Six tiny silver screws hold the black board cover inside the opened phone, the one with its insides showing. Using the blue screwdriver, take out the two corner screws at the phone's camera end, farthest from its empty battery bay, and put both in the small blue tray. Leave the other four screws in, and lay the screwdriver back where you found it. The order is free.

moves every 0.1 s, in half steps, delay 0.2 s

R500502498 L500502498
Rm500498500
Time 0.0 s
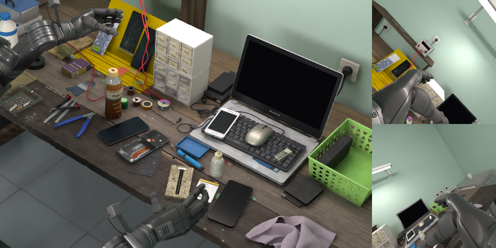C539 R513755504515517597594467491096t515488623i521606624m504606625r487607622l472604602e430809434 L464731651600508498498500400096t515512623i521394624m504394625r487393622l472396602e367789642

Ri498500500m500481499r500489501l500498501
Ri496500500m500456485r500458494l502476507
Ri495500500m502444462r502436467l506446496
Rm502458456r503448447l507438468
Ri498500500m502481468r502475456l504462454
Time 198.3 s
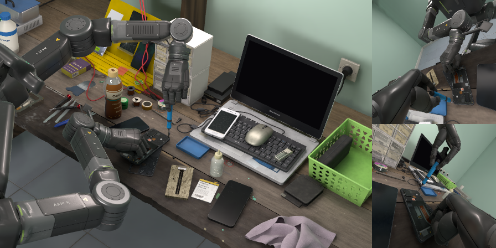C539 R486809594540591514590458513000t521544580i518548625m506544575r490540566l478539560e471776510 L507779617505600494515505599003t515466624i516442626m507455562r490457556l478458551e436740641

hold
L500504498502454500500
L500504496502408500500
L496504498500390500500
L498504496500390500500
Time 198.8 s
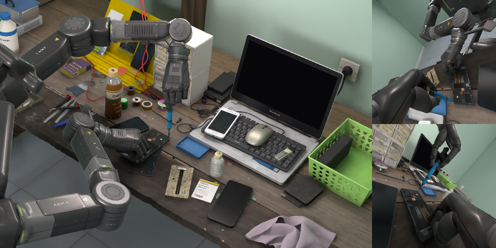C539 R487809594540591514590459513000t521544580i518548625m506544575r490540566l478539560e471776510 L507779617505600496503504600003t515466624i516442626m507455562r490457556l478458551e433739644

L500504496500398498500
L502504494500408498500
L502504496500416498500
L500504498500418498500
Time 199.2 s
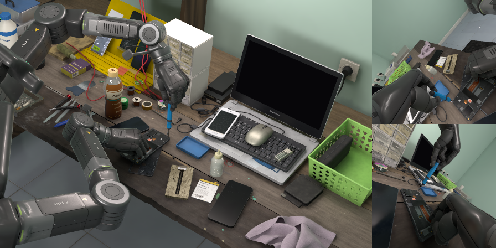C539 R486809594540591514590458513000t521544580i518548625m506544575r490540566l478539560e471776510 L507779617506600502432503573003t515466624i516442626m507455562r490457556l478458551e415736653

L500504498500420498500
L500504496500418500500
L500506498502414500500
L500506500502412500500
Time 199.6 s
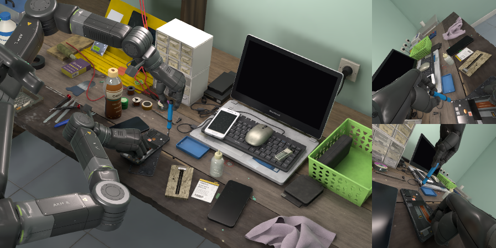C539 R486809594540591514590458513000t521544580i518548625m506544575r490540566l478539560e472776510 L508779617505600505403504522003t515466624i516442626m507455562r490457556l478458551e410729652

L502504500502404500500e558456453
L502506502502392500500
L502504502502388500500e585476436
L500504502502388500500e589500438
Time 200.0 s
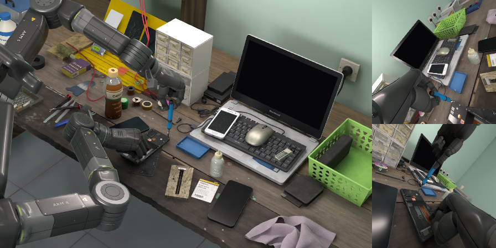C539 R486809594540591514590458513000t521544580i518548625m506544575r490540566l478539560e471776510 L508779617501600507409504459003t515466624i516442626m507455562r490457556l478458551e418719645

L498506500502392502500
L498504500502398502500e578536452
L496500498502426502500e561556477
L496496500502466502500t503486495i502513495
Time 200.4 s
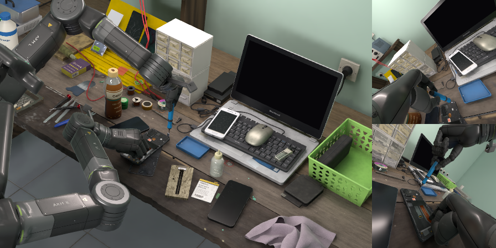C539 R486809594540591514590459512000t521544580i518548625m506544575r490540566l478539560e471776510 L508779618496600506467504406003t515466624i516442626m507455562r490457556l478458551e435716631

L496492498500518500500
L496494494500570500500
L496498494500602500500
L498500494500612500500
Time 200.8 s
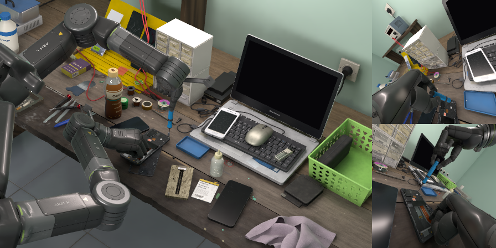C539 R487809594540591514590459513000t521544580i518548625m506544575r490540566l478539560e471776510 L508778618494600505492505400003t516466624i516442625m507455562r490457556l478458551e441723630

L498500496498612500500
L498500496498612500500e415542568
L496500494498608498500
L496500496498600498500
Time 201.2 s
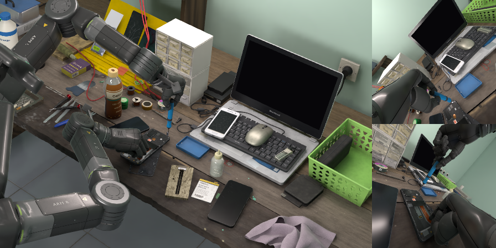C539 R486809594540591514590458513000t521544580i518548625m506544575r490540566l478539560e471776510 L508778617498600508424504435003t516466624i516442625m507455562r490457556l478458551e425724643

L496498496498594498500
L498498498498590498500e473540521
L498500500498588498500
L498502500498586500500
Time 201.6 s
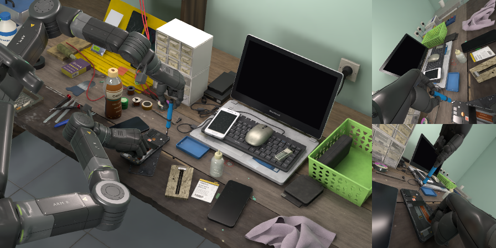C539 R486809594540591514590458513000t521544580i518548625m506544575r490540566l478539560e471776510 L508778617504600506400503504003t516466624i516442625m507455562r490457556l478458551e412733653

L498500500498584500500
L496500498498586500500
L496500500498596500500
L496500500498604500500t500486495i502514495e576500464
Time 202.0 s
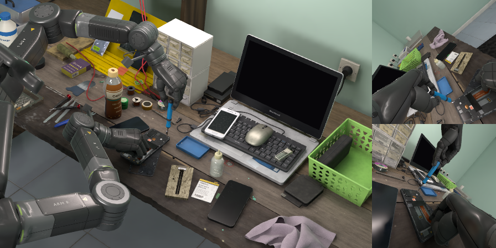C539 R486809594540591514590458513000t521544580i518548625m506544575r490540566l478539560e471776510 L507778617506600502422503562003t516466624i516442625m507455562r490457556l478458551e413738654

L498500500500608500500
L498500500500606500500
L498502498500572500500
L498500496500530500500
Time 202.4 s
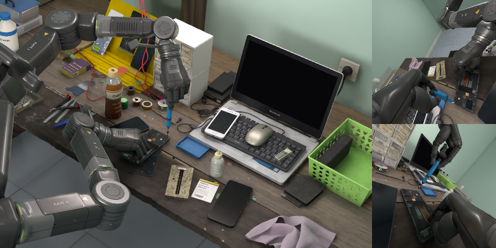C539 R486808594540591514590458512000t521544580i518548625m506544575r490540566l478539560e471776510 L507777617506600497484504599003t515466624i516442625m507455562r490457556l478458551e428739647

hold
hold
L498502498
hold
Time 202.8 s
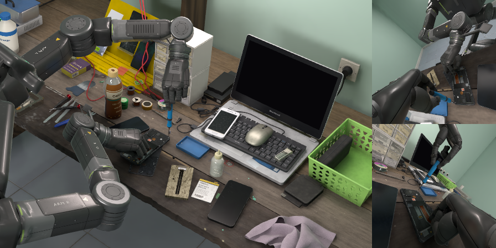C539 R486809594540591514590458513000t521544580i518548625m506544575r490540566l478539560e471776510 L507777617505600494516505599003t515466624i516442625m507455562r490457556l478458551e436739641

hold
L498504496
L498506494
L498506496
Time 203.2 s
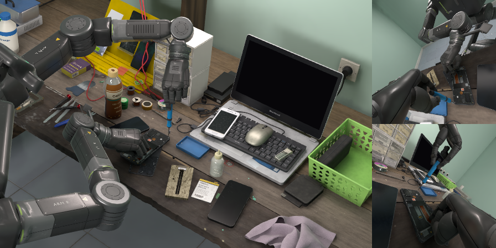C539 R486809594540591514590459513000t521544580i518548625m506544575r490540566l478539560e471776510 L507777617505600494516505599003t515466624i516442625m507455562r490457556l478458551e436739641

L498506498
L498508498
hold
hold
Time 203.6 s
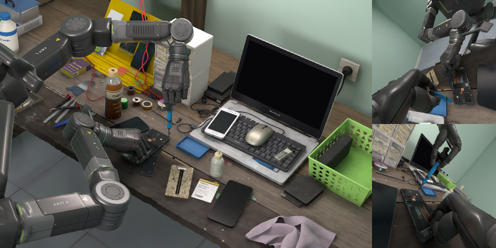C539 R486809594540591514590459513000t521544580i518548625m506544575r490540566l478539560e471776510 L507779617505600495516505599003t515466624i516442625m507455562r490457556l478458551e436740641

L498506498
hold
hold
Ri499500500 L498500498
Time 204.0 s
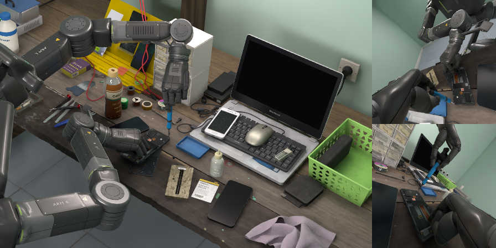C539 R486809594540591514590458513000t521544580i518548625m506544575r490540566l478539560e471776510 L507779616505600494516505599003t515466624i516442625m507455562r490457556l478458551e436740641

L498496498
L498496498
hold
hold
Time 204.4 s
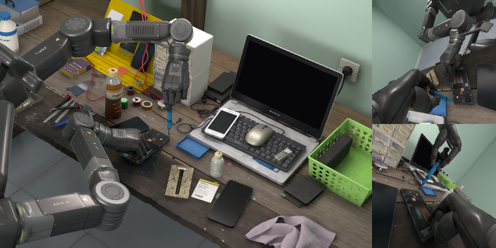C539 R486809594540591514590459513000t521544580i517548625m506544575r490540566l478539560e471776510 L507779617505600495516505599003t515466624i516442625m507455562r490457556l478458551e436740641

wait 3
L498500498
L496498498
hold
hold
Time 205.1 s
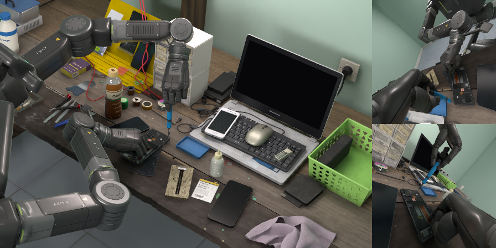C539 R486809594540591514590458513000t521544580i517548625m506544575r490540566l478539560e471776510 L507778617505600495516505599003t515466624i516442625m507455562r490457556l478458551e436739641

Lt502487496
hold
L500502496
L500502494
L500502494
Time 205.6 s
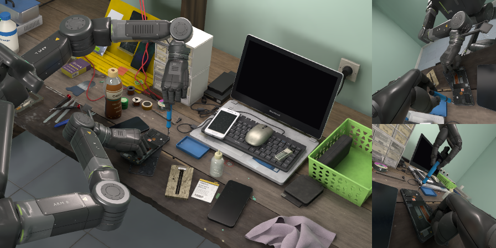C539 R486809594540591514590459513000t521544580i517548625m506544575r490540566l478539560e471776510 L506778617505600495516505599003t515466624i516442625m507455562r490457556l478458551e436739641

L498504496
L498506498
L498508498
L498506498
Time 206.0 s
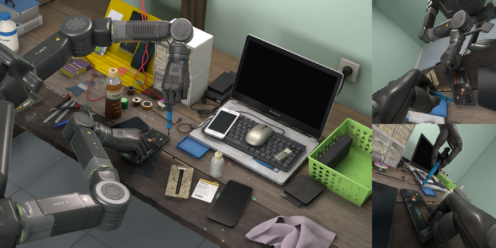C539 R486809594540591514590459513000t521544580i517548625m506544575r490540566l478539560e471776510 L507778616505600495516505599003t516466624i516442625m507455562r490457556l478458551e436739641

L498506498
hold
hold
L500506498502454500500
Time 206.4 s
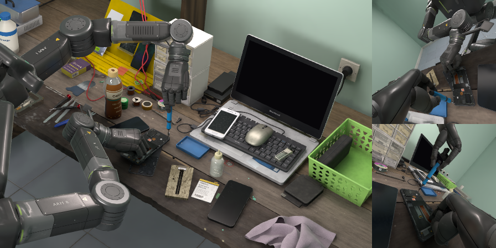C539 R486809594540591514590458512000t521544580i517548625m506544575r490540566l478539560e471776510 L507779616505600494516505599003t516466624i516442625m507455562r490457556l478458551e436740641

L502506496502408500500
L500504500500388500500
L502506498498390500500
L502506496498400498500
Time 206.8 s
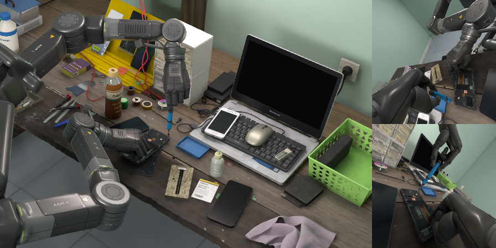C539 R486809594540591514590459513000t521544580i517548625m506544575r490540566l478539560e471776510 L507779616506600498484503599003t515466624i516442625m507455562r490457556l478458551e428739647

L502506496500410498500
L502506500500414498500
L500506500500416500500
L500506500500420500500
